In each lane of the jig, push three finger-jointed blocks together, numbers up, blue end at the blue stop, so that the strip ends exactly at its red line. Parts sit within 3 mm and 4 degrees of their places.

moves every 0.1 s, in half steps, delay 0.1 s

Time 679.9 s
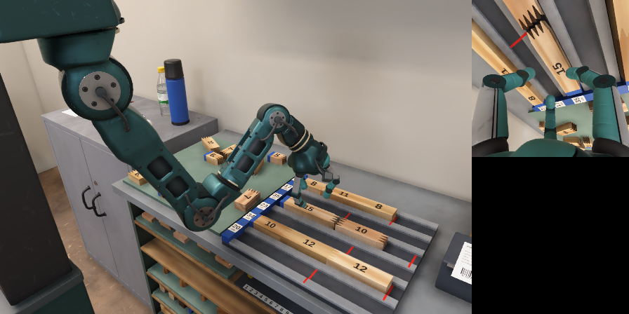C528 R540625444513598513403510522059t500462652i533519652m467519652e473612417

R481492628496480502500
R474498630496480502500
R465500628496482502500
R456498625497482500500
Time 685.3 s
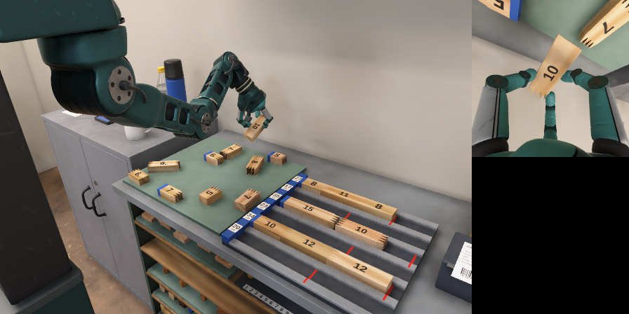C528 R516612534521583552432474569043t500466653i524514651m476514651e466585461

R585476439555568517500i495496498m505495498
R585480436555568520500i495495498m505495498
R582482434554568524500i495495498m505495498
R582486431552568529500i495495498m505495498
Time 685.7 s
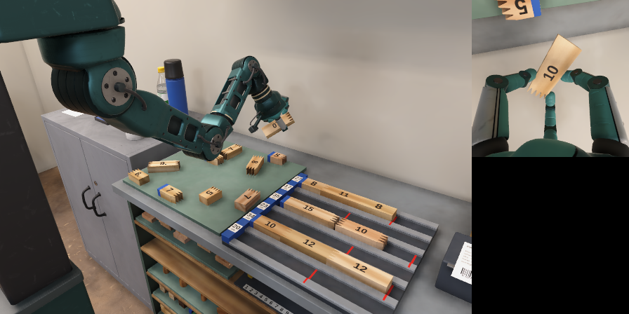C528 R534607521541563566476438575043t500466653i524514651m476514651e474593450

R580488430552568531500i495495498m505495498
R577492427550566534500i495495498m505495498
R574494424549566539500i495495498m505495498
R573498423546566542500i495495498m505495498
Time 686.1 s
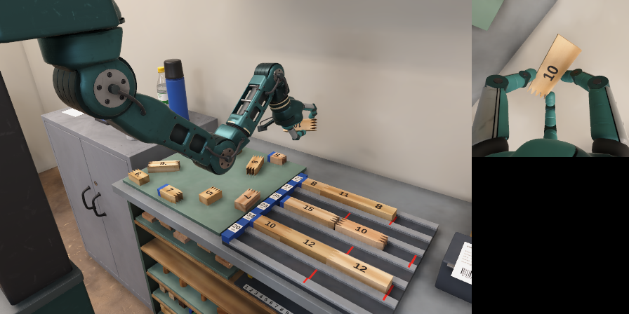C528 R551605506558552562525415547043t500466653i524514651m476514651e482596440

R571500422545564543500i495495498m505494498
R568500419543564545500i496495498m505494498
R567502418540566548500i496495498m505494498
R564506415538566551500i496495498m505494498
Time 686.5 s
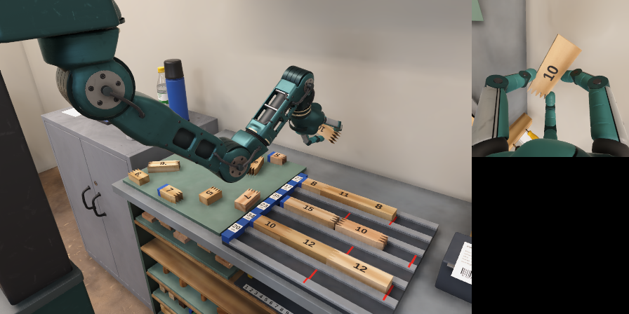C528 R565605489568555549563423500043t500466653i524514651m476514651e490594430

R562510413535566551500i496494498m505494498
R558512412532566551500i496494498m504494498
R555514412528568555500i496494498m504494498
R552518410524568557500i496494498m504494498
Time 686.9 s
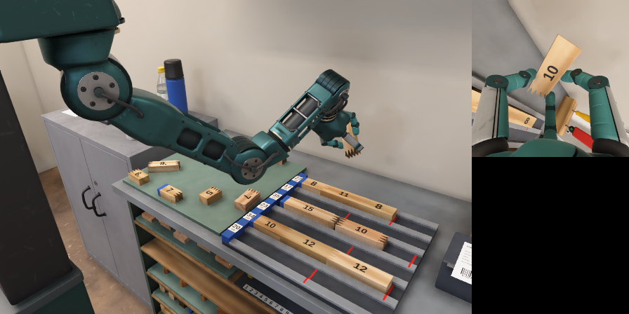C528 R578608470563571531575456450043t500466653i524514651m476514651e500589422

R551522408521568554500i496494498m504494498
R536526403518570554500i496494498m504494498
R516528399514570556500i496494498m504494498
R496530394511570556500i496494498m504494498
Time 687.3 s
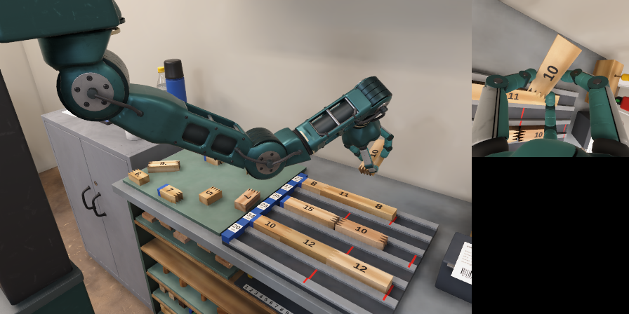C528 R585614450541590515551491414043t500466653i524514651m476514651e509581412

R481532393508572553500i497494498m504494498
R473532389505574551500i497494498m504494498
R472532388505576548500i497494498m504493498
R480528385503578541500i497494498m504493498
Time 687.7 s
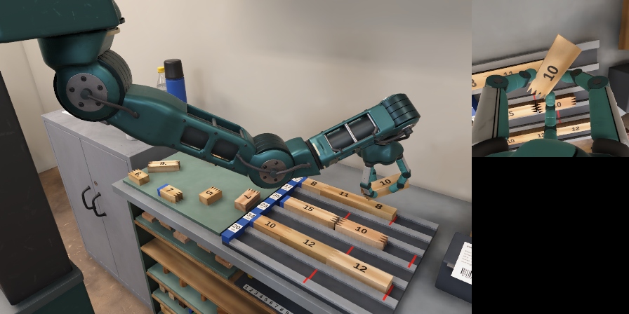C528 R579621427511599506500506400043t500466653i524514651m476514651e510582401

R500520381503580530500i497494499m504493498
R513514385501576517500i497494499m504493498
R519514396499568507500i497494499m504493498
R516520417497552503500i497494498m504493498
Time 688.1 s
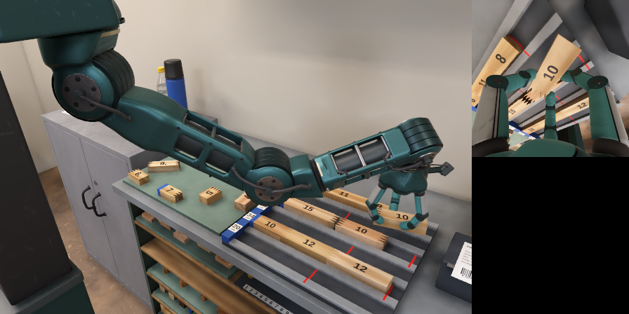C528 R580625403499600506448504415043t500466653i524514652m476514651e508584390

R510528444499534501500i497494498m503493498
R506528470499518501500i497494498m503493498
R502516489i497494498m503493498
R501502499499502499500i497494498m503493498
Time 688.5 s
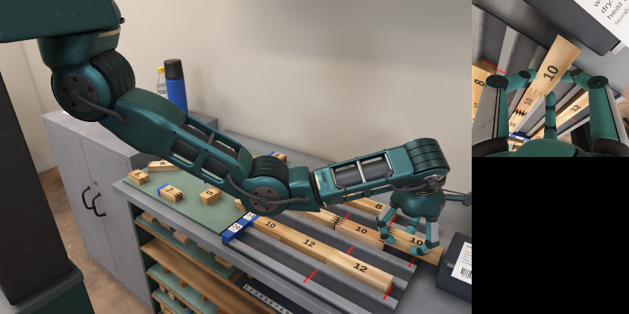C528 R582629395498600506434503425043t500466653i524514651m476514651e507585387

Ri497494498m503493498
Ri497494498m503493498
R500504500i498494498m503493498
R500514500500500500500i498494498m503493498
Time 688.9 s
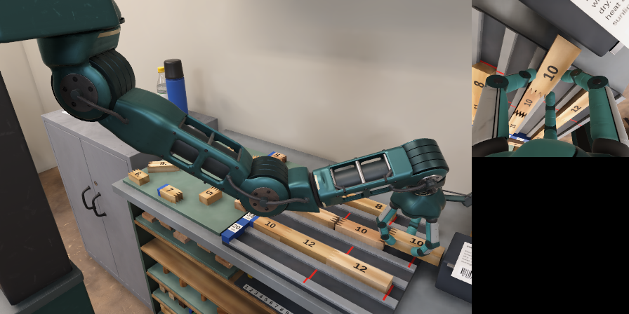C528 R582629395499600505434503425043t500466653i524514651m476514651e507586387

R500522500i498494498m503493498
R500524500i498494499m503493498
R500522500i498494499m503493498
R500518500i498494499m503493498
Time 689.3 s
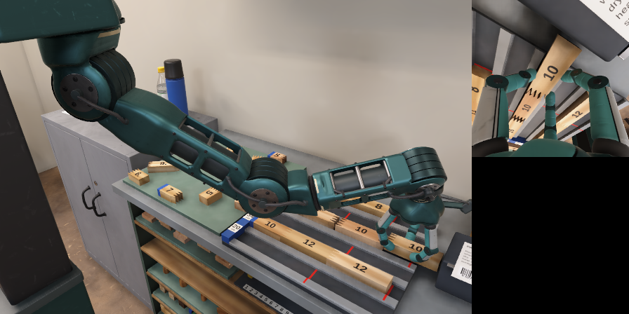C528 R582634395499600505434503425043t500466653i524514651m476514651e506586387

R496512504i498493498m503493498
R486504512i498493498m503493498
R478500518i498493498m503493498
R477500520i498493499m503493498
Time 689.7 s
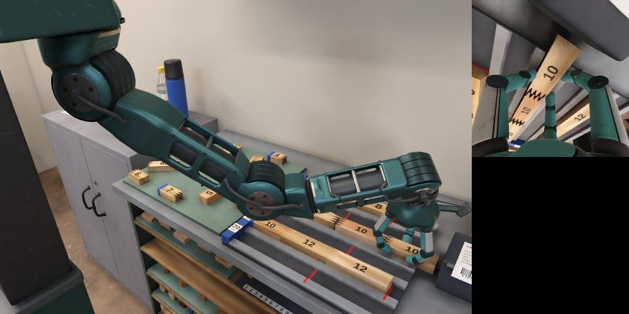C528 R580636397499600505434503425043t500466653i524514651m476514651e504590388

R477500520i498493499m503493498
R477498520i498493499m503493498
R477500520i498493498m503493498
R477500520i498493498m502493498
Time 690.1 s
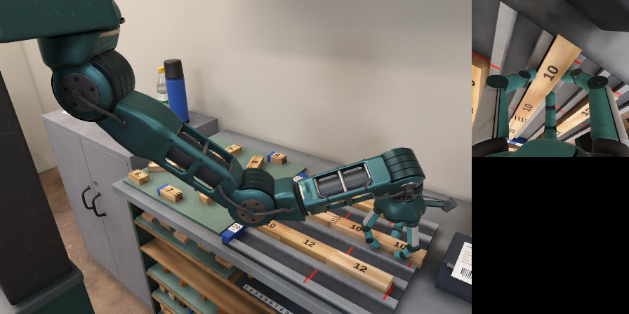C528 R575636401499600505434503425043t500466653i524514651m476514651e500595390

R481500518i498493498m502493498
R485500513i498493498m502493498
R490500508i498493498m503493498
R496500504i498493498m503493498
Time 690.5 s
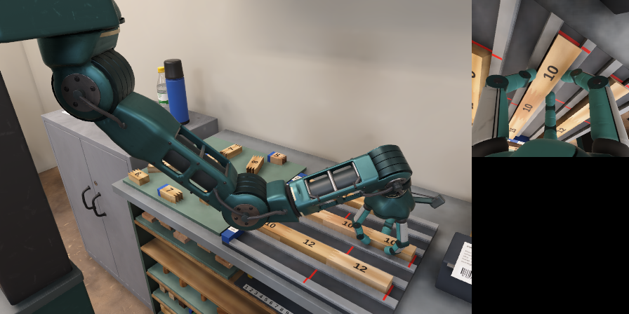C528 R572636404499600505434503425043t500466653i524514651m476514651e498597392

Ri498493498m502493498
Ri498493499m502493498
Ri498493499m502493498
Rt500506498i499497499m501497499
Rt500500499i500500499m500500501
Rt500499500i501500500m499501500
Rt500499500i501501500m498501500
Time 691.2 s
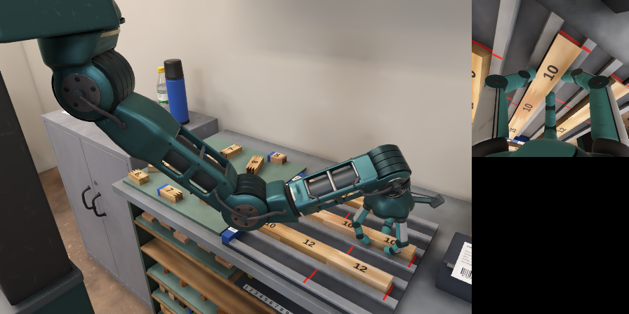C528 R572636404499600505434503425045t500464652i525514651m476514651e498597392

Rt500498500i502501500m498501500
Rt500498500i503501500m497502500
R500500500t500497500i503502500m497502500
Rt500499500m497502500
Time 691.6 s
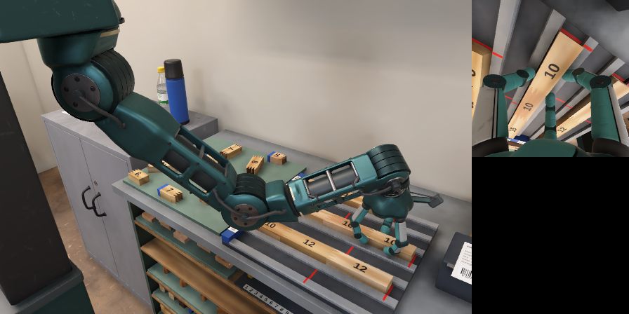C528 R572636404499600505434503425051t500462653i528516651m473516651e498597392

Rm499501500
Rt500501500i502501501m497502501
R499482501i503502501
R499454504500498500500m497502501
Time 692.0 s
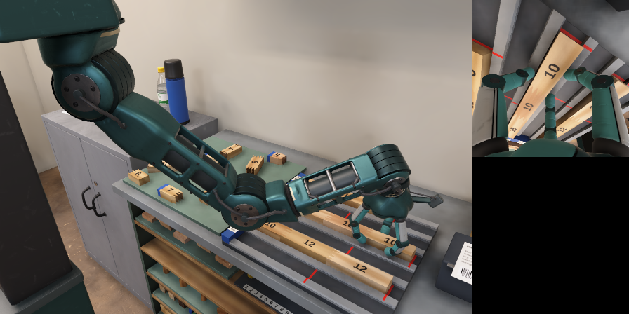C528 R572635404499600505434503425055t500462653i530517652m470517652e498597392

R494438527501478499500
R482442565500446497500
R480458590498424490500i501501500
R490476597496416480500
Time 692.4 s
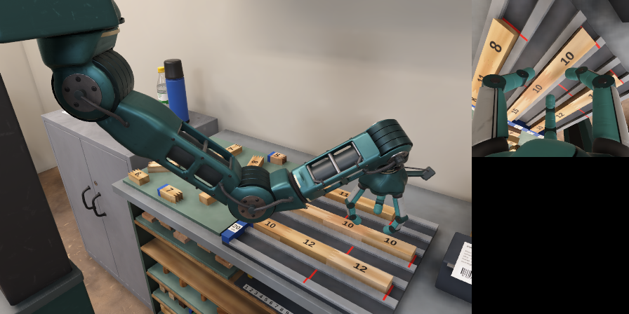C528 R569623415501600505461505408057t500462653i532518652m468518652e502593396

R509486592497418470500
R525488585495420461500
R534486579494422454500
R534488579489424452500
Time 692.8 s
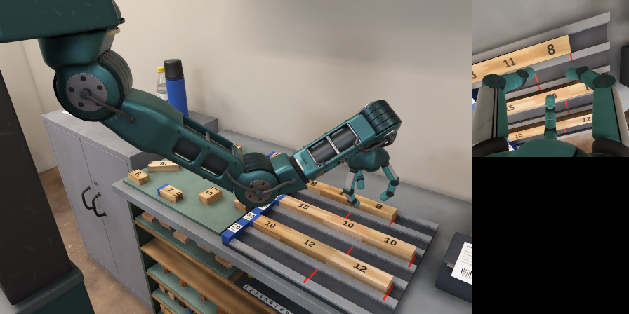C528 R574620433524597507520502402058t500462653i532519652m468518652e503591404

R532488578486426450500
R534488579483426447500
R525488574480428447500
R509488570478430447500
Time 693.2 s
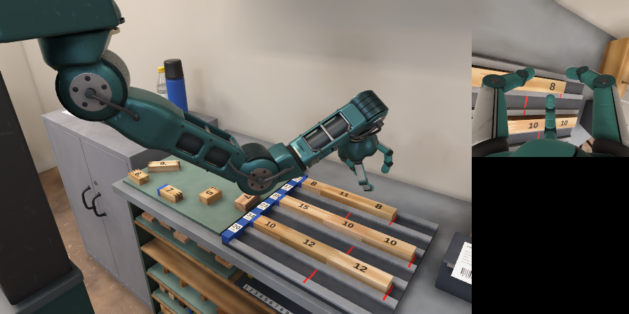C528 R581618450552584516563476426058t500462653i532519652m468518652e503590412

R490490564472432448500
R477492561468432449500
R470494557462432452500
R469496555460432455500
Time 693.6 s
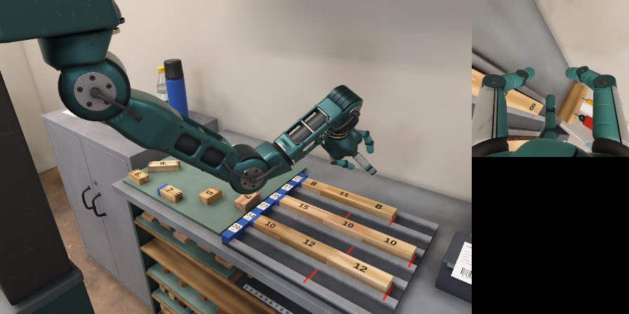C528 R578616463568567529573438471058t500462653i532519652m468518652e496595419

R470496554456432460500
R470498551450434463500
R470498551447434466500
R469500552447434466500
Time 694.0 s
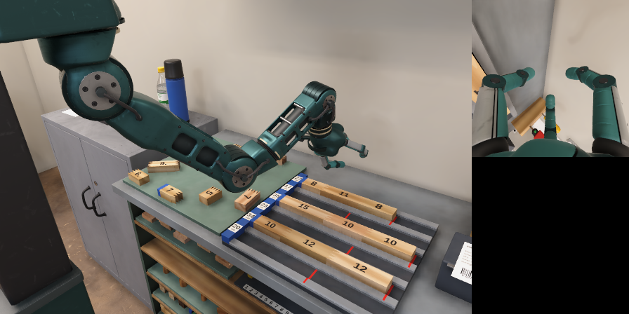C528 R571615474568560541553420528058t500462653i532519652m468518652e491597426

R469500552446434470500
R469502552445432474500
R470502554442432480500
R467504554441432484500
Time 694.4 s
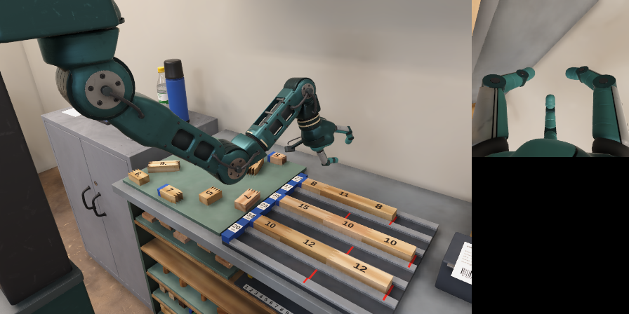C528 R565615485558566548513434574058t500462653i532519652m468518652e487595434

R466504555440432492500
R463508556440432497500
R463508558442430501500
R460510561444428506500
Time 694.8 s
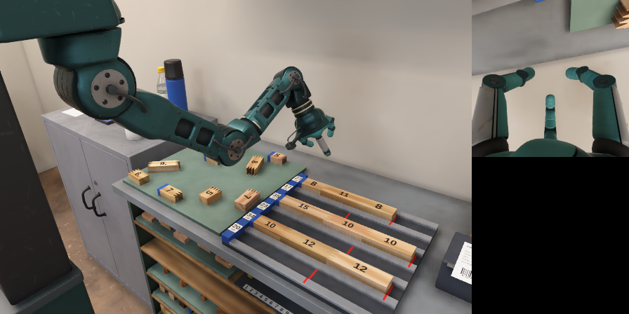C528 R557617496538583540469471590058t500462653i532519652m468518652e486587445

R453510557445428510500
R441514547450426514500
R430514536453426516500
R421514531455424516500
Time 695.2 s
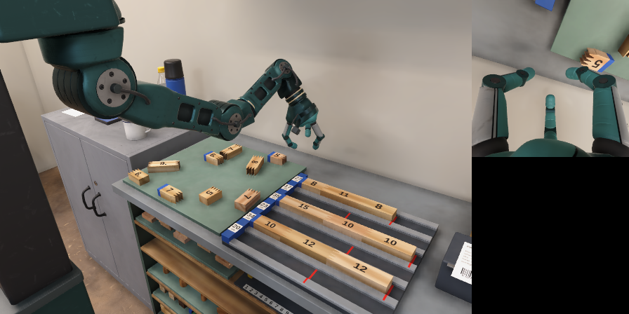C528 R545620506513597519427496568058t500462653i532519652m468518652e484577456

R421516531462426515500
R431520534472432513500
R448526536483446509500
R468532533493462505500
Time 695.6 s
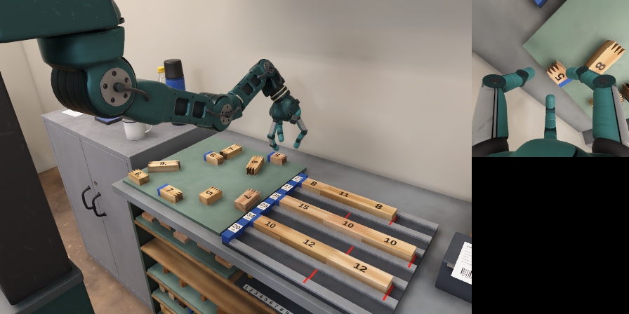C528 R530625513500600501404500526058t500462653i532519652m468518652e478575461

R483530522499478501500
R493516510
hold
hold
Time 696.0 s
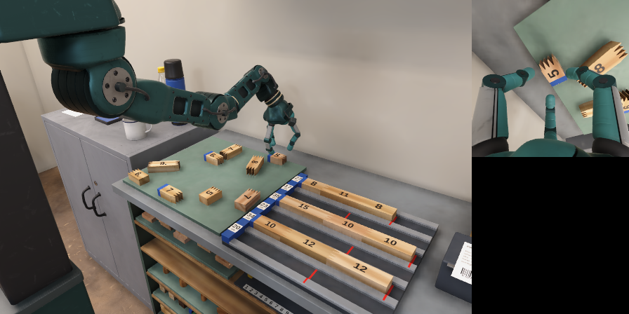C528 R528628515499600500401499517058t500462653i532519652m468518652e477575462

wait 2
R504512498501500499500t500499500i501501500m498501500
R506522497
R503528497
R501526499
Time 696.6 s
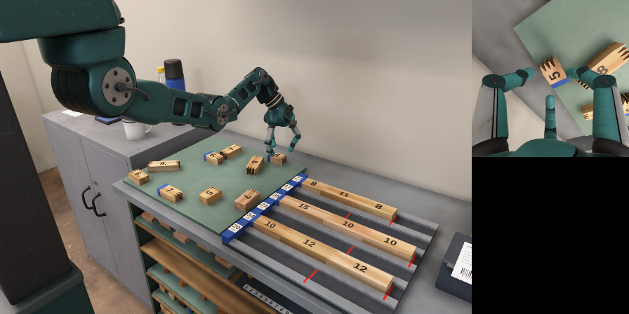C528 R528631515500600500401500517060t500461653i533519652m467519652e477576461

R500524500
R500516500
hold
R500502500
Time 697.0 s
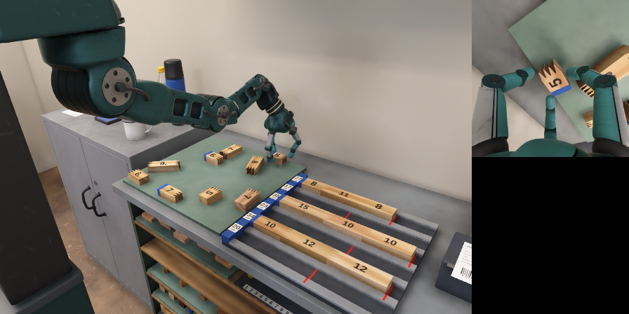C528 R528636515500600500401500517061t500461653i533519652m466519652e477576461

hold
hold
Rt500506500i502501500m504498500
hold
hold
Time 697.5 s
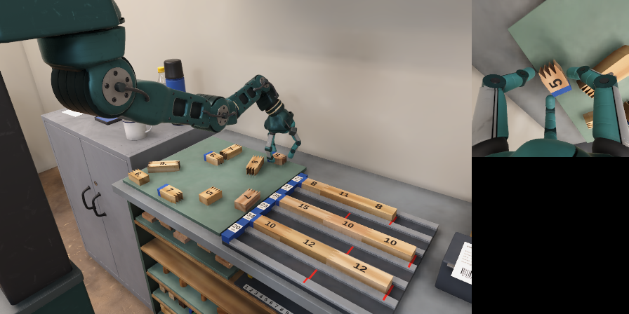C528 R528636515500600500401500517057t500466653i535520652m469518652e477576461

Rm503498500
Rm502499500
hold
hold
hold
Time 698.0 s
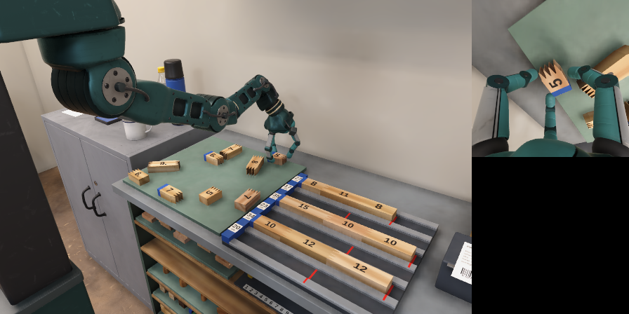C528 R528636515500600500401500517054t500467653i535520652m471517652e477576461

hold
Rt500505500i496497500m504498500
Ri491495500
Ri490494500m504498500
Ri499500500
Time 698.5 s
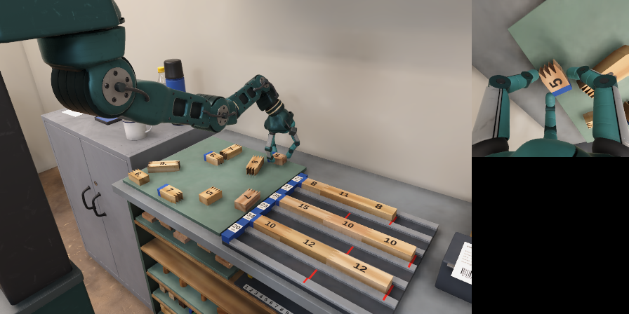C528 R528636515500600500401500517046t500471653i530518652m474515652e477576461

Rt500505498i497498498m506497498
Rt500508497i493496497m510494496
R500486500t500509497i490494496m510494496
R500458500i488493496
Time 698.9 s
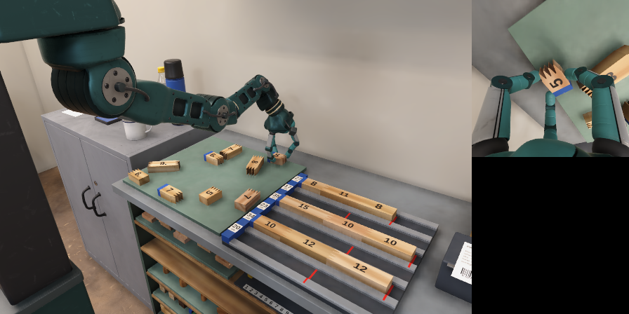C528 R528636515500600500401500517040t500475651i530517652m479512651e477576461

R509442481i487492496m505497498
R526444445i488493497
R537460409i489493497m505498499
R543478390500502500500m505498499
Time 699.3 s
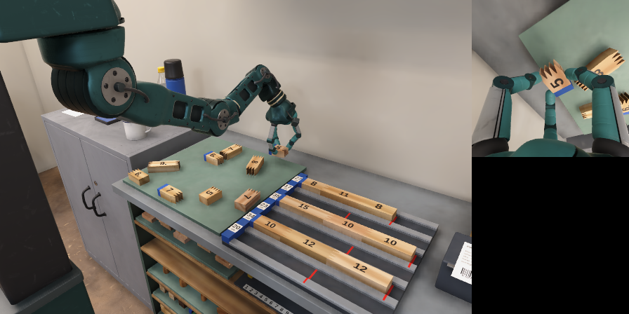C528 R532625508500600501401500517038t500476651i531518652m480512650e479583455

R540492382i488492496m505499499
R534498379i488492496m506499498
R526500383499502499500i488492496m506499498
R520502383i488492496m506500498
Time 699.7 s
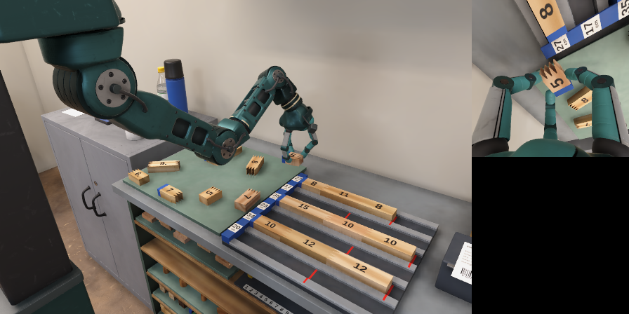C528 R539623484500600501402500518038t500476651i531518652m480512651e481595441

R512506392499502501500i488492496m506500498
R508512405499502501500i488492496m506500498
R504520428i488492496m506501498
R501528452t501504499i488492496m506501499
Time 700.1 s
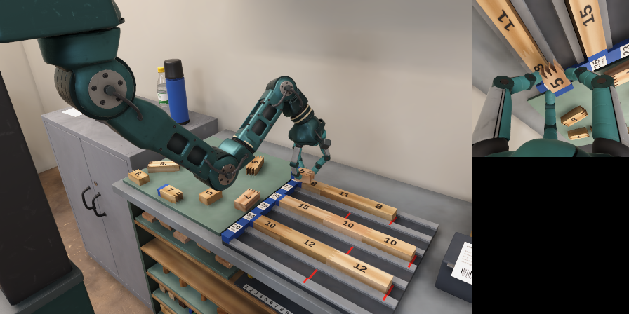C528 R542625462500600501402500519038t500476651i531518652m480512651e480603429

R499526475t501504499i488492496m506501499
R499514489t501504499i488492496m506501499
Rt501504498i488491495m506501498
Rt501504498i489492496m506502498
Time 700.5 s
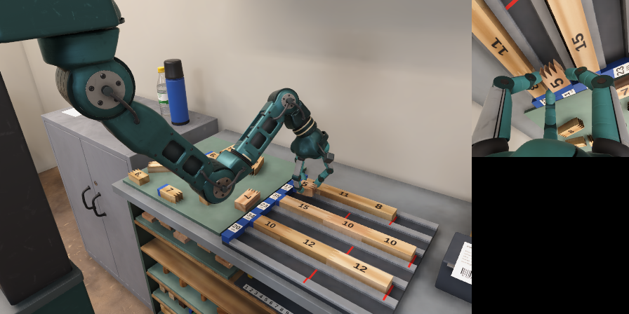C528 R542629457500600500402500519038t500476651i531518652m480512651e479605427

Ri490492496m505502498
R499502501500506500500i489492496m506502498
R500506500500516500500t501504499i489492496m506502499
R500512500500516500500t501504499i489491496m506503499
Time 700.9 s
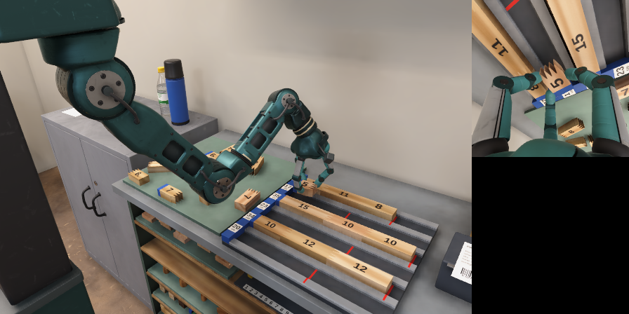C528 R542629457500600500402500522038t500476651i530518652m480512651e479605427

R500520500t501504499i489491496m506503499
R500524500t501504499i489491496m506503499
R500522500i489491496m506503499
R500518500i489491496m506503499
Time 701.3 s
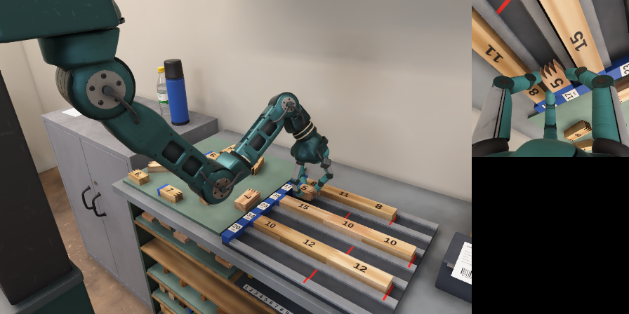C528 R542633457500600500404500528038t500476652i530518652m480512651e477606426

R500514500i489491496m506503499
R500508500t501504498i489491496m506503499
Rt501504498i490491496m506503499
Rt501504498i490491496m506503499
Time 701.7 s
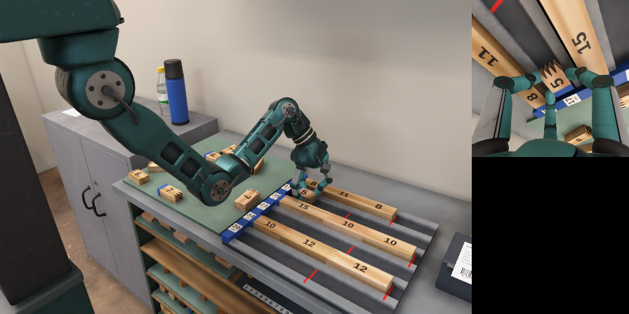C528 R542636457500600500404500527038t500476651i530518652m480512651e477607426

Rt501504499i489491496m506503499
Rt501504499i489491496m506503499
Rt500502499i495495498m503502499
Rt500500499i500500501m501500500
Rt500499500i501500500m499500500
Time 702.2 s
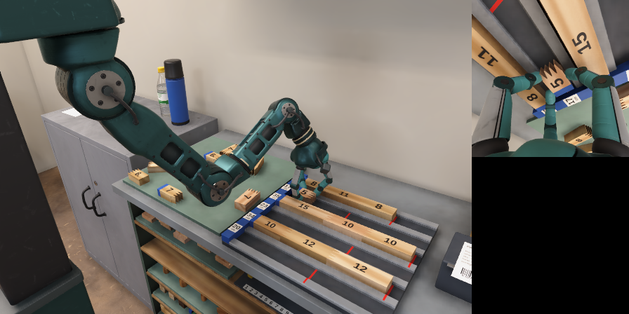C528 R542636457500600500404500527039t500476651i531518652m480512651e477607426

Rt500498500i501501500m498501500
Rt500497500i501501499m497502500
Rt500497500i502501500m497502500
Rt500491501i505503500m492505501
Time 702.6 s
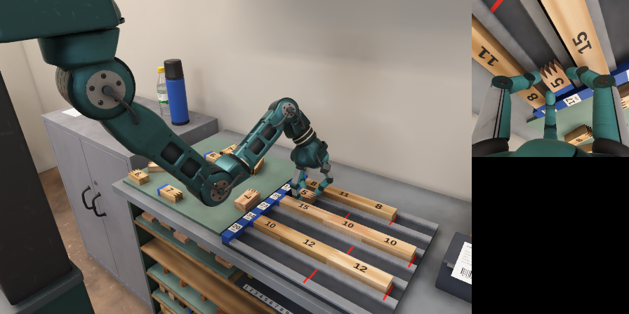C528 R542636457500600500404500527043t500474651i533519652m478513651e477607426

Ri506504500
Rt500493501i507504500m493504501
R500502500i507504501m494504501
Ri508504501m493504501
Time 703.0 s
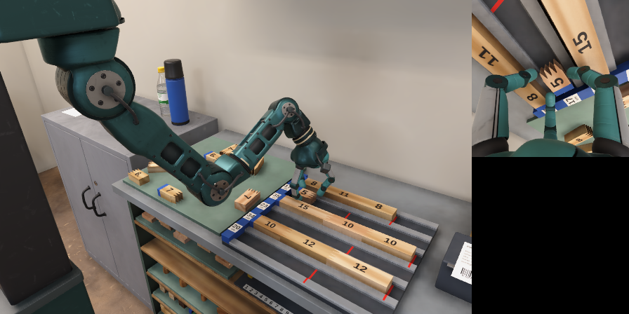C528 R542635457501600500404500527054t500465652i534520651m473516652e477607426

R497502497t500499500i508505501m493504501
R496488499i509505501m492505501
R494462503i510506501m492505501
R490444529500496500500m496503501
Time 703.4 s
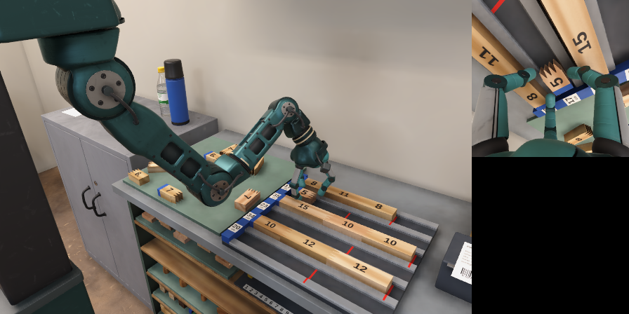C528 R541634457500600500404500527061t500464652i538522652m468519652e478606427

R481442569500488500500i501501500m500500501
R468458601500480500500i494497500m503498500
R456478614500476500500i492495500
R446494616500476500500i492495500
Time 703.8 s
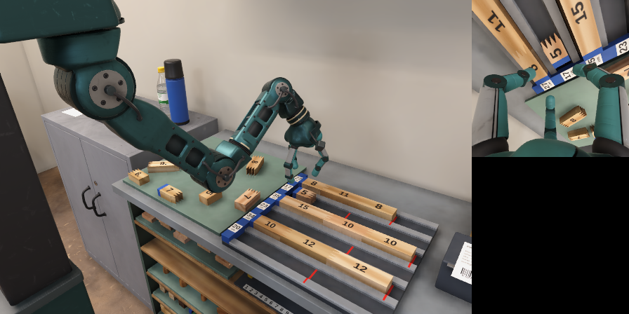C528 R536623472500600500402500518064t500464652i540523653m467519653e478600437

R439498612500476500500i493496500
R434498608500476500500i495497500
R429498605500476500500
R423500603501476501500
